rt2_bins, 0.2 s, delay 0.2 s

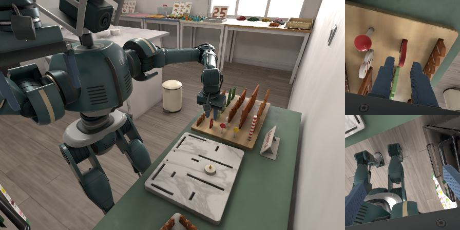R 270 -239 393, 0 0 -100, 0 -100 0, 110. L 368 311 84, -3 26 -97, -99 -12 -1, 24. Base. Camera 700 -355 573, -54 64 -55, 77 64 -1

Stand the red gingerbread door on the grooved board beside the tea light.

0 128 128 128 128 128 128 0 128 131 117 128 128 128 198 128 128 128
